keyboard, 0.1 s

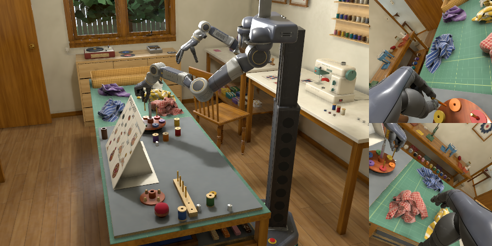R 12 523 2207, 0 100 0, -98 0 -19, 96, tips 15 -12 123, 21 106 124, 4 106 125, -13 107 122, -28 104 102. L -238 665 1893, -6 100 5, 80 8 -59, 0, tips 15 -36 125, 17 -53 126, 6 -44 69, -10 -41 62, -21 -40 56. Base. Camera 841, -1 39 92, 100 2 0

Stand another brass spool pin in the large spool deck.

L> d1 f8 w2
